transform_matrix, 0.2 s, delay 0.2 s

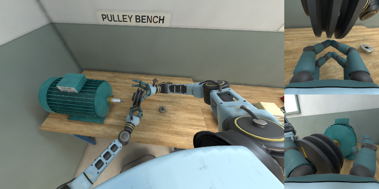R 503 -140 1021, 11 97 20, 99 -11 0, 112, tips 19 -94 114, 19 80 125, -19 63 128, -19 -26 129. L 447 -133 893, 74 -66 -14, -66 -75 1, 0, tips 18 3 129, 19 -7 130, -19 -5 130, -19 5 130. Base. Head -22 52. Camera 128 -32 1484, 57 -23 -79, -38 -93 0
right matrix: -0.024 0.993 0.112 0.503 -0.199 -0.114 0.973 -0.140 0.980 0.002 0.200 1.021; gripper: 0.112; thumb: 0.019 -0.094 0.114; index: 0.019 0.080 0.125; middle: -0.019 0.063 0.128; ring: -0.019 -0.026 0.129
left matrix: 0.117 -0.663 0.740 0.447 -0.086 -0.749 -0.657 -0.133 0.989 0.013 -0.145 0.893; gripper: 0.000; thumb: 0.018 0.003 0.129; index: 0.019 -0.007 0.130; middle: -0.019 -0.005 0.130; ring: -0.019 0.005 0.130
base: 0.000 0.000 0.000
head: -0.387 0.907

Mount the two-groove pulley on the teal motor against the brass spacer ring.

right matrix: 0.055 0.995 0.083 0.505 -0.156 -0.073 0.985 -0.117 0.986 -0.067 0.151 1.013; thumb: 0.019 -0.093 0.114; middle: -0.019 0.069 0.126; ring: -0.019 -0.027 0.130
left matrix: 0.129 -0.614 0.779 0.447 -0.092 -0.789 -0.607 -0.119 0.987 0.007 -0.158 0.881; thumb: 0.019 -0.017 0.118; index: 0.019 0.023 0.110; middle: -0.019 0.026 0.109; ring: -0.019 -0.025 0.110
